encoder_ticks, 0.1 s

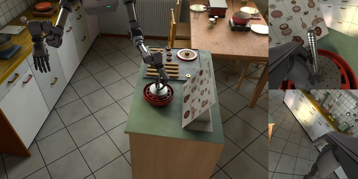R joints 41 28 99 29 -102 4, 592 -425 1182, 0 0 -100, 100 0 0, 96, tips 15 -12 123, 26 105 124, 5 106 125, -16 106 122, -40 102 103. L joints 34 0 56 -7 -51 56, 695 269 892, 23 -40 -89, -72 -68 12, 13, tips 16 -24 124, 21 -59 125, 5 -45 62, -12 -43 56, -28 -40 51. Torso joints 784. Base. Camera 1757 -192 1929, -71 18 -67, 27 96 -3
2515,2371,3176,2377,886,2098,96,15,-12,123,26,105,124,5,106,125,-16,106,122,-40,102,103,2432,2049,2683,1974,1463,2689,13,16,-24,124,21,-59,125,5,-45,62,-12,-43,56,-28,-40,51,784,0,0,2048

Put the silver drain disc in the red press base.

2515,2371,3176,2378,886,2098,96,15,-12,123,26,105,124,5,106,125,-16,106,122,-40,102,103,2438,2048,2629,1965,1513,2700,0,20,-50,117,20,-36,114,5,-45,62,-12,-43,56,-28,-40,51,784,0,0,2048
